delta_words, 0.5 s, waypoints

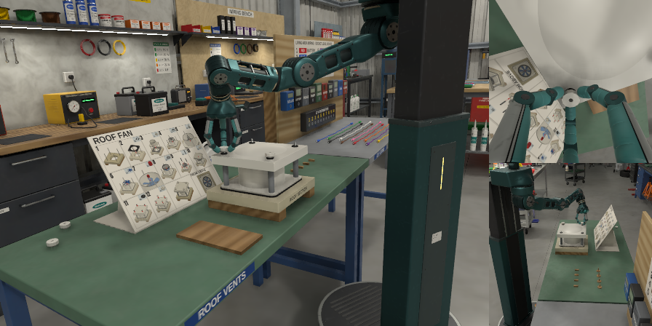R -78 239 1106, -1 100 0, 4 0 -100, 27, tips 0 -21 151, 19 11 152, -19 11 152. Base. Camera 1233, -2 26 97, 100 6 0

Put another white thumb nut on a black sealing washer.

R down 3 away 1 ccw 50 tipright 1 open 5t500497500i502501500m498501500 B500500500
